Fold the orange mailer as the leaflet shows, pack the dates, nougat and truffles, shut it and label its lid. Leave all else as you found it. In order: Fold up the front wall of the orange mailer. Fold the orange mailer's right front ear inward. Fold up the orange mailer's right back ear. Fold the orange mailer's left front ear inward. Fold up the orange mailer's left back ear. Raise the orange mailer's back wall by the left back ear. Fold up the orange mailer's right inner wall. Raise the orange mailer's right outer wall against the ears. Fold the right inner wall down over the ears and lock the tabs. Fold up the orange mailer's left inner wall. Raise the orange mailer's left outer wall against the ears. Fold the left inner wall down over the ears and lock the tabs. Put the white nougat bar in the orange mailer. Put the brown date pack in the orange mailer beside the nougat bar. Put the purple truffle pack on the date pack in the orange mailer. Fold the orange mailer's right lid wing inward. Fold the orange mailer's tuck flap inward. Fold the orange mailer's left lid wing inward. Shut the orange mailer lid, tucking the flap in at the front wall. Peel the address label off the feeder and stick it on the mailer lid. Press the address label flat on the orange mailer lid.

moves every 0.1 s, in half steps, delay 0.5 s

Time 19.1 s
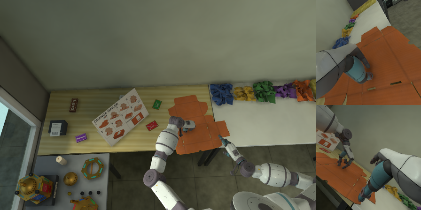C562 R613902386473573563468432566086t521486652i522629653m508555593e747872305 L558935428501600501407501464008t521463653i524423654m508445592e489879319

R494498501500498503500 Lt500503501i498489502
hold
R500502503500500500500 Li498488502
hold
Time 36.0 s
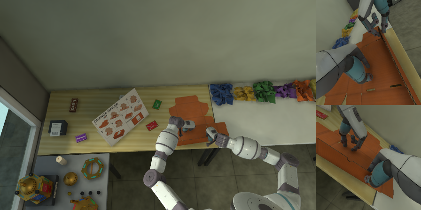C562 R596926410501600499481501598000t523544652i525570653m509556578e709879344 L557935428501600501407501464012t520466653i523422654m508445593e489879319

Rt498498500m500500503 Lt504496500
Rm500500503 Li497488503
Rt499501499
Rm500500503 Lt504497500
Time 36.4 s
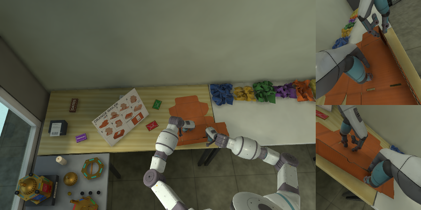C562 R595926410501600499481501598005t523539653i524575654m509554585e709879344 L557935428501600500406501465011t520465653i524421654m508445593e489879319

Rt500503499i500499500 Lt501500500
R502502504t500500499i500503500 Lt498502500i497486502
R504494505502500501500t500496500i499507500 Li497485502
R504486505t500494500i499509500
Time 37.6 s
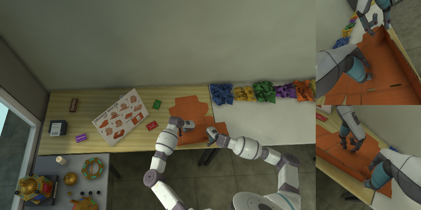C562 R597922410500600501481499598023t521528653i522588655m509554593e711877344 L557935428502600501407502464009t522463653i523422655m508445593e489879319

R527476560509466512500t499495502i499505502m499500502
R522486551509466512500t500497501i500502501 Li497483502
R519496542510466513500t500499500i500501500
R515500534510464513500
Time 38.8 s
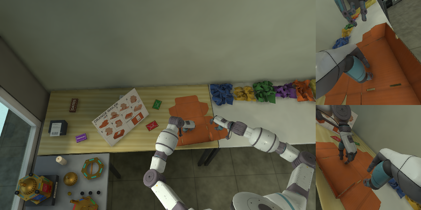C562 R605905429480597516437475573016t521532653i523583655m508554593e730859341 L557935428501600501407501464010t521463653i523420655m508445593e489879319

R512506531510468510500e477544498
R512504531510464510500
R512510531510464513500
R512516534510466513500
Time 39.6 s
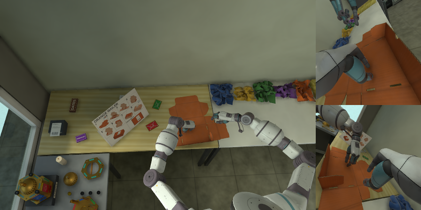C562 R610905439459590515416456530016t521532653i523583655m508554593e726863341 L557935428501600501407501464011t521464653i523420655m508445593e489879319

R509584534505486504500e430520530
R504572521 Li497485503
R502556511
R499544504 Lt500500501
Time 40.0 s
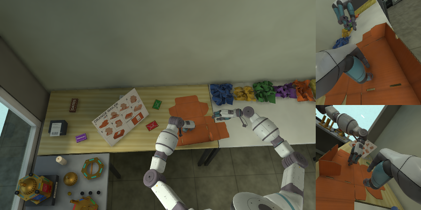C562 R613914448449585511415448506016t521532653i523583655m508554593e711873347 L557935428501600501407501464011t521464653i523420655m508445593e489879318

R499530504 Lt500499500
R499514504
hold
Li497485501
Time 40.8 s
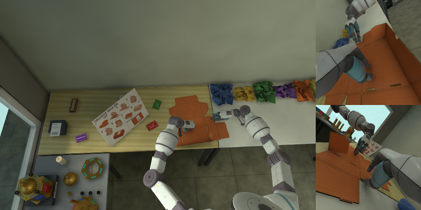C562 R615933453446583509416446497013t522535653i523583655m508554593e698878351 L557935427502600501407502464010t521464653i523421656m508445593e489879318

Rt499493502
R495516504t499492502
Rt500491502 Li498485501
Rt499490502 Lt501500500
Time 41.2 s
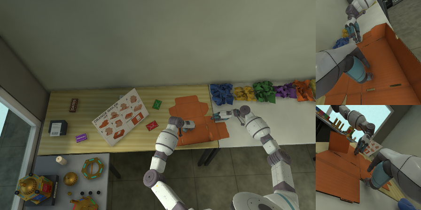C562 R615933453446584509416446497012t522536652i523583655m508554593e698878351 L557935428502600501407502464010t521463653i523421655m508445593e489879318

R489510502t499489502
R480504500t499488502
R473506500
R470510500 Lt501500501i498487503
R479508502
Rt501498501
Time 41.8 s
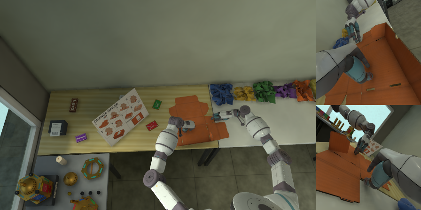C562 R615933453446584509416446497013t521535653i523583655m508554593e698878351 L557935427501600501407501464010t521463653i523419654m508445593e489879319

Rt502502500 Lt501501500
Rt502504500
Rt502505500
R493504502t502506500
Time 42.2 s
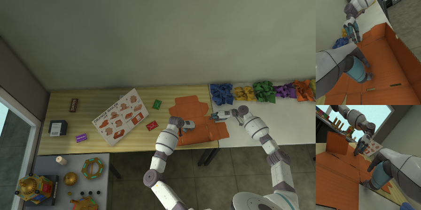C562 R611932452447584509416447498023t520525654i523583655m508554593e698878351 L557935428501600501407501464010t521463653i523420655m508445593e489879319

R496494502t502508499
R495486504t503509499
R493478502t503511498e508488503
R487472500t501505499e509486504
R484468501t499500500e512486504
R478470499e508492503
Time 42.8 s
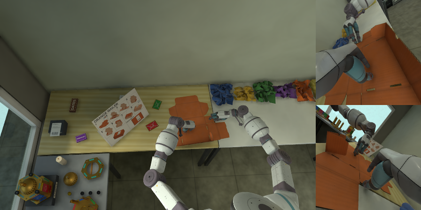C562 R611932452447584509415447498023t520525655i523583655m508554593e698878351 L557935428501600501407502464010t521463653i523421655m508445593e489879319

R476470499498500499500t499498500
R468474499500500497500 Li497487502
R464478498499500494500
R460484497499500492500
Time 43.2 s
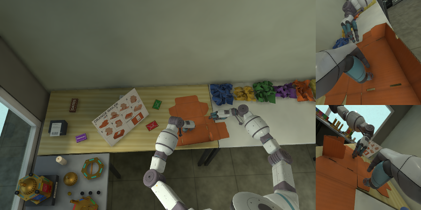C562 R609926452446584509416446497013t523535653i523583655m508554593e700876351 L557935428502600501407502464010t522463653i523420655m508445593e489879318

R460488497499500492500 Lt500499500
R456500495499500492500
R455502497500500490500
R454508498500500490500e485486516
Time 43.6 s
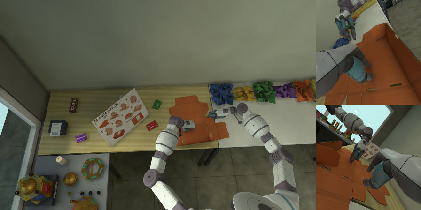C562 R603919451447584509415447497015t522533653i523583655m508554593e701874352 L557935428501600501407502464010t522464653i523421655m508445593e489879319

R457514498500502490500
R460522497499502492500
R462526497499500494500 Lt499499500i497486501
R467532498500500497500
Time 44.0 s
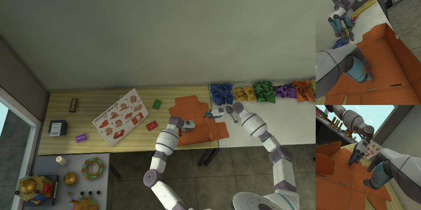C562 R594916450453588509412453498015t522533653i523583655m508554593e698872355 L557935428501600501407502464010t522464653i523421655m508445593e489879319

R470536500
R477542500
R482542501
R490528503 Lt499500500i497488502
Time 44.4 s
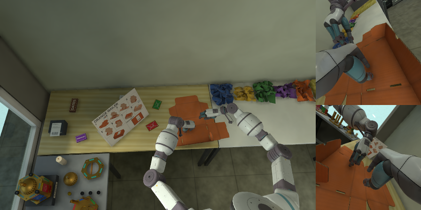C562 R586919449459591509409459499015t522533653i523583655m508554593e694871358 L557935428501600501407502464010t522463653i523421655m508445593e489879319

hold
hold
hold
R500506503 Li498488502
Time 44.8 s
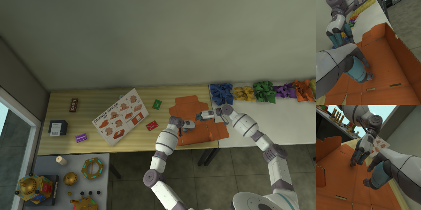C562 R580926448460591509409460499015t522533653i523583655m508554593e689874357 L557935428501600500407501464010t522463653i523419654m508445593e489879319

Li498489502
Lt499501499
hold
hold
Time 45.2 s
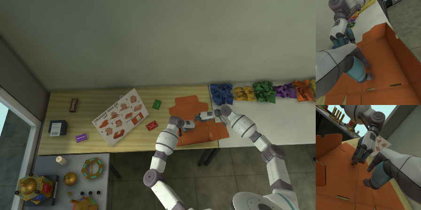C562 R579928448459591509409459499015t522533653i523583655m508554593e689875357 L557935428501600500407501464010t522463653i523420655m508445593e489879319

R501506506
Lt500500501
hold
hold
hold
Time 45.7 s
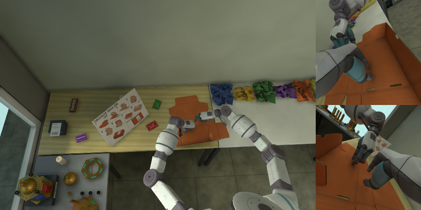C562 R579928448459591509409459499015t522533653i523583655m508554593e689875357 L557935428501600501407501464010t521464653i523421655m508445593e489879319

R514490505 L502520501t501500500i498488503
R530476507e528480503 L502516501
R537466510
R538470509 L500518500
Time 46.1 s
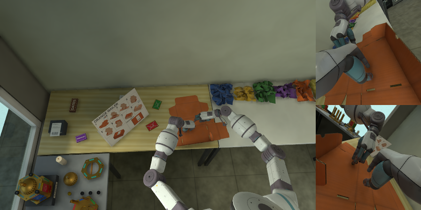C562 R579928448459591509409459499015t522533653i523583655m508554593e688875357 L557935428501600501407501464010t521463653i523421655m508445593e489879319

R550488510498498506500 L494518498
R565504516499498512500 L485518496i498489501
R576516519499500514500 L480518497i498491500
R576516519499500514500e520512483 L478518499i499495500
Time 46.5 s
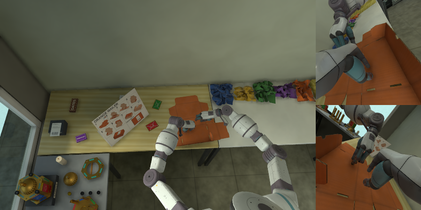C562 R583924449460591510409460499015t522533653i523583655m508554593e693872357 L557935428501600500407501464010t521463653i523420656m508445593e489879319

R574516518499498514500 L476518499i499499499
R568512519500498513500 L474518498i499504499
R542512511500500507500 Li500508498
R515508504 Li501512498
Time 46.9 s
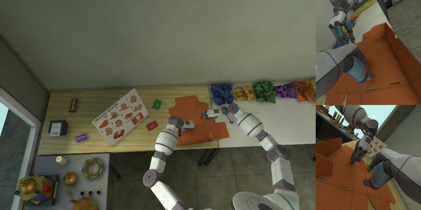C562 R595921451455589509411455498015t522533653i523583655m508554593e698873354 L556935427502600500406502465013t522463653i522414657m508445593e488879317

R499504502500500500500 Li501514498
R499502502 Li501515498
L494516498i502515498
R500504503 Li502514498
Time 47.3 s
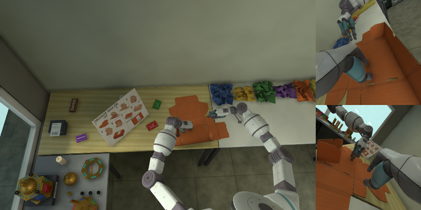C562 R609923454446584509416446497015t522533653i523583655m508554593e700875352 L552935427502600501406502465017t522463653i521407656m508445593e486879316

R508516513 L497520498i501512498
R515526524 L501524498
R515534526 L501524498t499501500
R510538520 Li500502500
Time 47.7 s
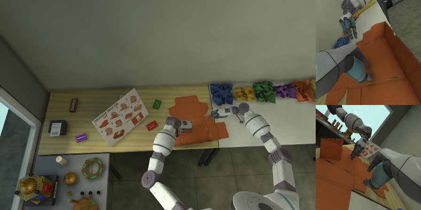C562 R610924454446584509416446497015t522533653i523583655m508554593e700875352 L552935427502600501407502464013t522463653i522415655m508445593e486879316

R506536509498500499500 Li499500500
R500530503 Lt499500501i499498501
Li499496501
R499508502 Li498495501
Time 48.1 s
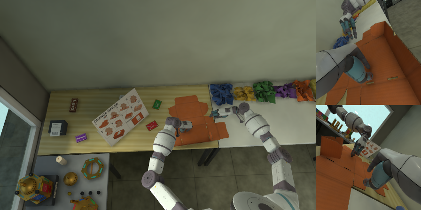C562 R612926457446583509416446497015t522533653i523583655m508554593e695875354 L552935427501600501407501464007t522463653i524427654m508445593e487878317

R499504504 Li498494501
Li498493501
Lt499502500i498492501
Li498491501
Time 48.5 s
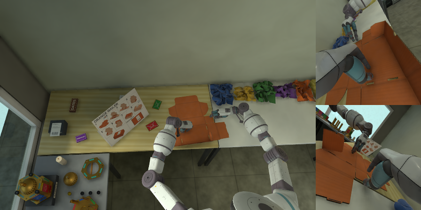C562 R613933458446584508416446497015t522533653i523583655m508554593e692876355 L552935427500600500407500464006t522463653i524427654m508445593e487878317

R493504502
R483504502 L501524498t500503501i498490502
R479504502e492498504
R476506502e491498506 Lt500503501i498490502
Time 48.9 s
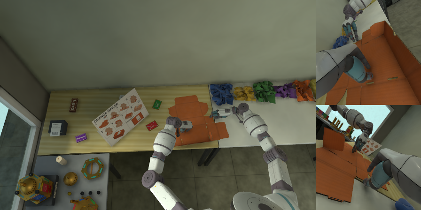C562 R613933458446584508416446497015t522533653i523583655m508554593e692876355 L552935427500600500407500464006t521462653i524425654m508445593e487878317

R480510503t500504500 Lt500503501i498490503
Rt500507499 Li497490503
Rt500509499 Li497489502
Rt500510499
Rt500511499 Li497488502
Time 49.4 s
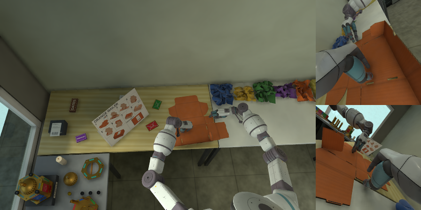C562 R611932458447584509415447498020t521529654i523583655m508554593e691876355 L552935427500600500407500464008t521463653i524423654m508445593e487878317

R493510502t500512498 L499518502i497488502
R499506502t500513498 L499508502t501503500
R504504501t501513498 L499500502i497488502
R504500501 L500494500i497488502
